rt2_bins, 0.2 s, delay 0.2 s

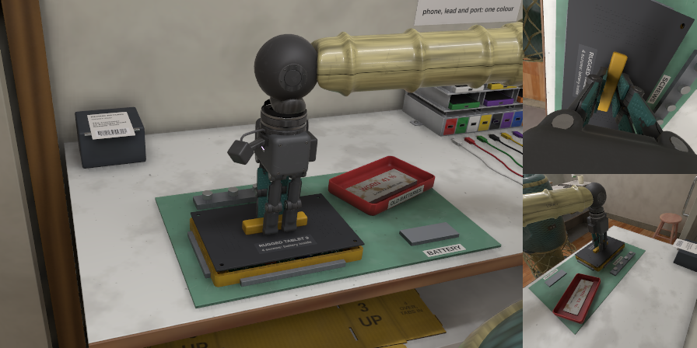R 636 6 55, 0 0 -100, 100 1 0, 19. Camera -31 285 513, 82 -31 -47, -33 -94 5

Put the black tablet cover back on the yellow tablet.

0 128 127 127 128 128 128 233
